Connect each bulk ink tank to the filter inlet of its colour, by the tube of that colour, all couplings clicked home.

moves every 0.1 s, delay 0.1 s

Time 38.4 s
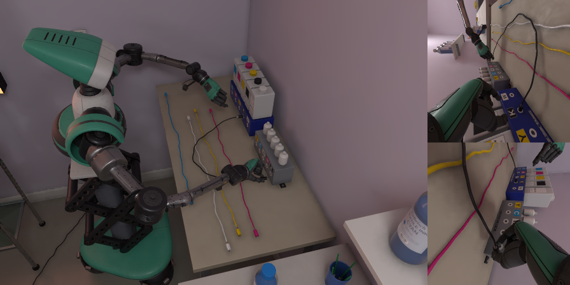C544 R548769477574567502496500600002t515535624i516560626m506544571r490540563l479539556e449717402 L513749578575565512484501599020t515478625i515428626m507457574r490459566l478461559e399713628

R488480506500483500500t501512496i501489496m500500497r500500497l500500498
R500490507500489500500t501513495i502487495m500500497l500500498
R510499506t501515495i502485495m500500497r500501497l500501498
R510501504t501513496i502487496m500500497l500501498
Rt501508498i501493498m500500497
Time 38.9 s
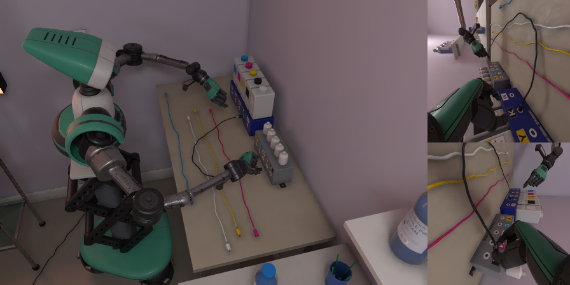C544 R544762480572567518476501597001t515535624i516560625m506544566r490540559l479540553e449717402 L513749578575565512484501599020t515478625i515428626m507457574r490459566l478461559e399713628

Rm500501498r499501499l500501499
hold
Rr499502499
hold
hold
hold
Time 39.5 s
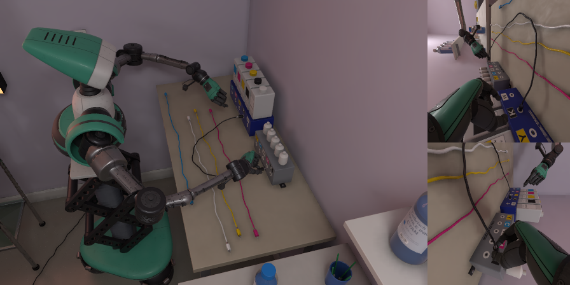C544 R545762481572567518476500597002t515535624i515560626m507545563r490542556l478542551e450717403 L513749578575565512484501599020t515478625i515428626m507457574r490459566l478461559e399713628

R501506500500499501500t501510497i502490497
R502514500t501511496i502488496
R504521500500498502500t501512496
R505523501500498503500
R508518502 L500500500
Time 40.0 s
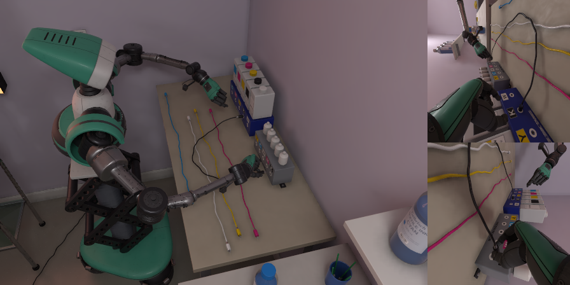C544 R547768481570569519473500596002t515535624i516560626m507545563r490543556l478542551e451720405 L513749578575565512484501599020t515478625i515428626m507457574r490459566l478461559e399713628

R509509502
R508503502
R507500502
R506499501
R505499501
